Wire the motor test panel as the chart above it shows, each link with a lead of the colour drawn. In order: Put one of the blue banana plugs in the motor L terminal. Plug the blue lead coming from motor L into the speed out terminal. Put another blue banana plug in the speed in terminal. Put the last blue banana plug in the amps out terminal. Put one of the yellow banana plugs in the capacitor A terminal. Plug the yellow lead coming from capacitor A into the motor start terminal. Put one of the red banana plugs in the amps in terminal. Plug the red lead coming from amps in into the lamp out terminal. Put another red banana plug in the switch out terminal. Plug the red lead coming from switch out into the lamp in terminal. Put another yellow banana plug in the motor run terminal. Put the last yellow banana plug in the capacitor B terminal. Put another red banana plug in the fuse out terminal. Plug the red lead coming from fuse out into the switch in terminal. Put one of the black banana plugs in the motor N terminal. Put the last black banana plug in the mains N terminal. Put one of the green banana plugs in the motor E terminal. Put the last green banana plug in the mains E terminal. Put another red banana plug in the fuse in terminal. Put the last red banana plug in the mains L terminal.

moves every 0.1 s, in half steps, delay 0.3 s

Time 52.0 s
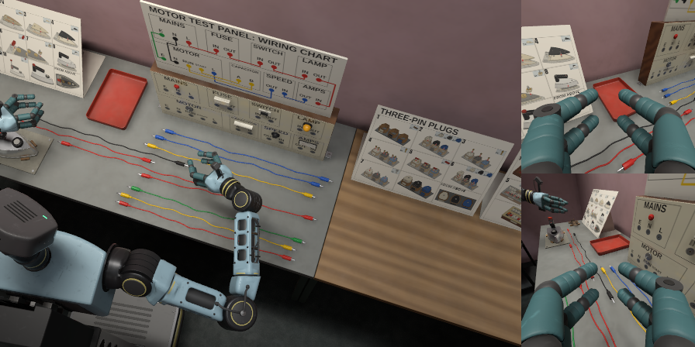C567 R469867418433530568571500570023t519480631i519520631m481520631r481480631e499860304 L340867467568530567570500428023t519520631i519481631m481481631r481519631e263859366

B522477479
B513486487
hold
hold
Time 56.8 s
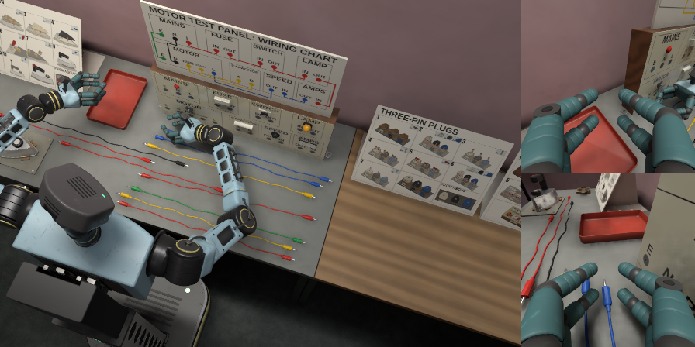C567 R435907469419542540544500590022t519481631i519520631m481520631r481480631e495878371 L382867484576530558560500420023t519520631i519481631m481481631r481519631e293859393

R502506504t500498501i500503501m500503501r500497501
R504504505
R504506505r500494502
R502508504r500496501
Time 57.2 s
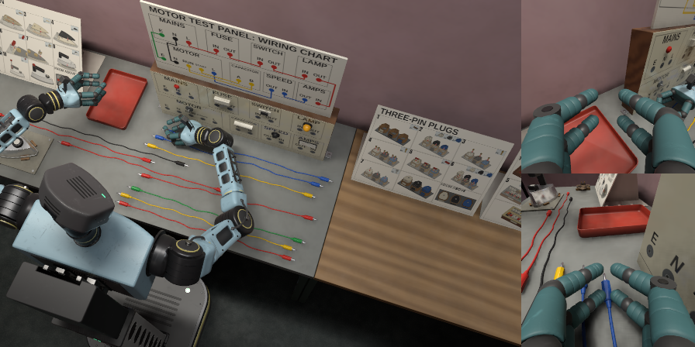C567 R435911469419542540544500590008t519486630i519511629m481511629r481489629e493879372 L382867484576530558560500420023t519520631i519481631m481481631r481519631e293859393

R502508501r500497501
Rr500499500
Rr500501500
Rt500505500i500496500m500496500r500506500
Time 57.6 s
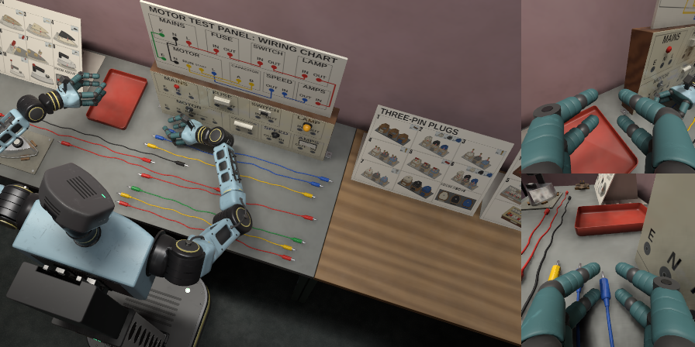C567 R436912470419542540544500590017t519483631i519516631m481516631r481482631e492879373 L382867484576530558560500420023t519520631i519481631m481481631r481519631e293859393

hold
Rt500505500i500496500
Rt500505500i500496500m500496500r500507499
Rt500505500i500496500m500496500r500507499
Rt500505500i500496500m500496500r500507499
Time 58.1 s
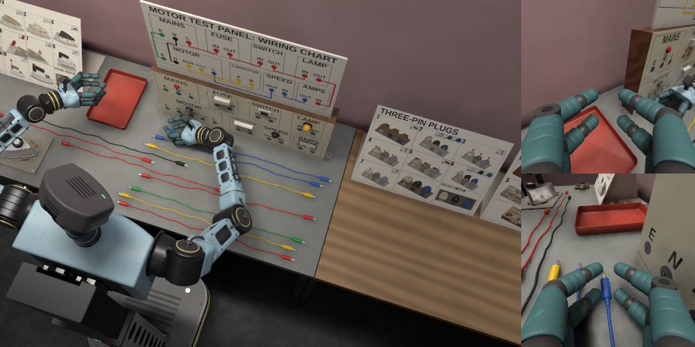C567 R436913470419542540544500590010t519487631i519514631m481514631r481484632e491879373 L382867484576530558560500420023t519520631i519481631m481481631r481519631e293859393

Rt500505500i500496500m500501500r500502499
Ri500496500m500501500
Rt500497500i500500501m500497500r500505499
Ri500501500r500506499
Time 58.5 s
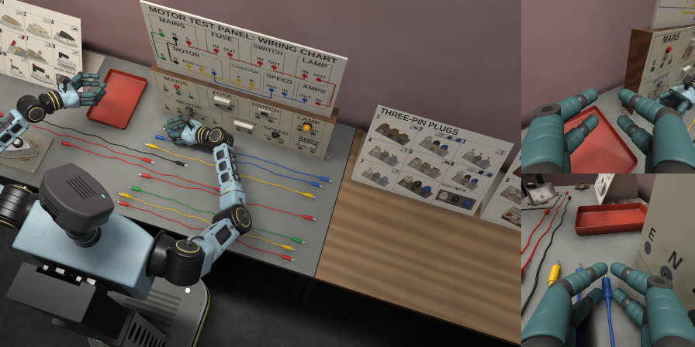C567 R436912470419542540544500590001t519493631i519510631m481512631r481486632e491879373 L382867484576530558560500420023t519520631i519481631m481481631r481519631e293859393

Rm500495500r500507499
Rm500495499r500508498
hold
Rm500495498r500509497
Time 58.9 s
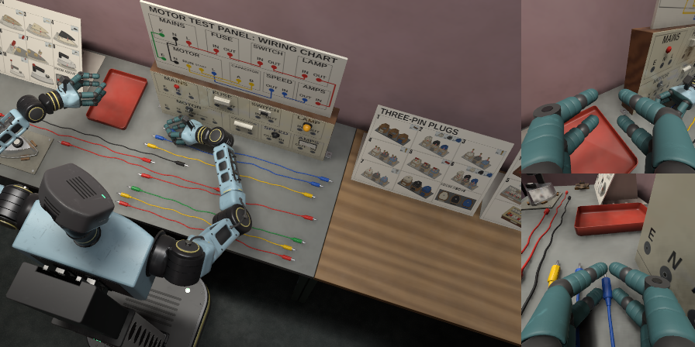C567 R436912470419542540544500590001t519491631i519509631m481512632r481486632e492879373 L382867484576530558560500420023t519520631i519481631m481481631r481519631e293859393

Rm500494498
Rm500494497r500510496
R501498498m500493497
R499486497r500511496
R498468492m500492497r500511496
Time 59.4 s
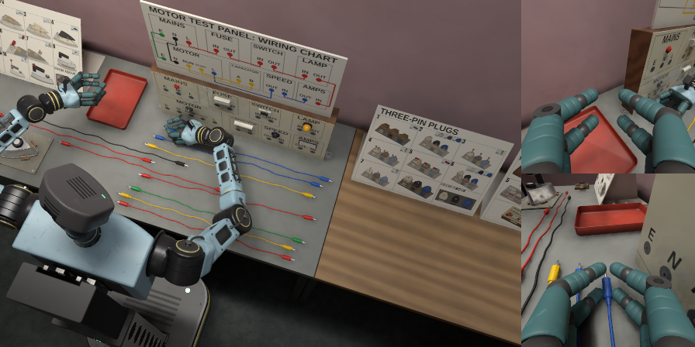C567 R436912470419542540544500590003t519491631i519510631m481512632r481487632e492879373 L382867484576530558560500420023t519520631i519481631m481481631r481519631e293859393

R493444481502508501500r500511495
R489432466502516501500m500491497r500511495
R485436457502528504500m500490496r500512495e559500443
R485446450502538504500e559498436
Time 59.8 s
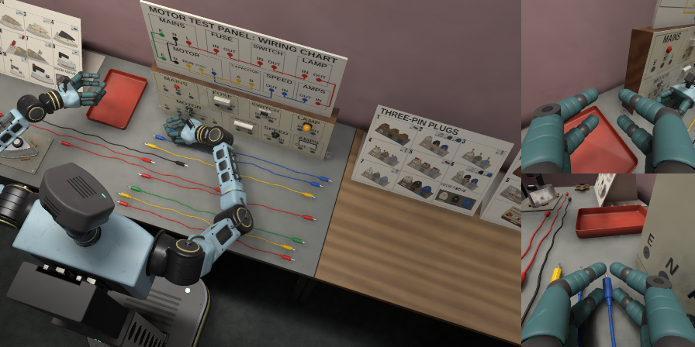C567 R435910470419543540545500589003t519490631i519510631m481512632r481488632e492878372 L382867484576530558560500420023t519520631i519481631m481481631r481519631e293859393

R489460447503544507500m500489496r500512495
R492468447504544508500
R498476448504546508500m500488495r500513495
R503480452506546506500r500513494
